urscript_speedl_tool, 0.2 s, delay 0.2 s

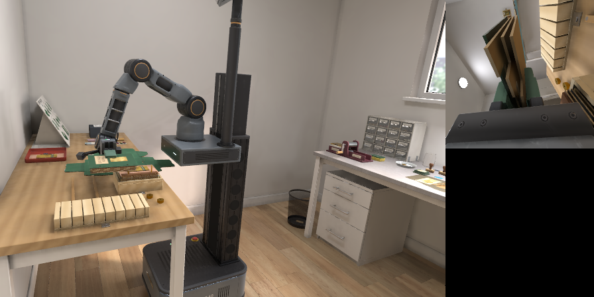R -394 322 1041, 45 11 -89, -5 99 10, 18. Base. Camera 460, 2 23 97, 100 -8 0

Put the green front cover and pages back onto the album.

speedl(in_tool([-0.176, 0.021, -0.141, -0.02, 0.03, 0.00]), a=5)
rq_move(213)
set_base([0.000, 0.000, 0.00])
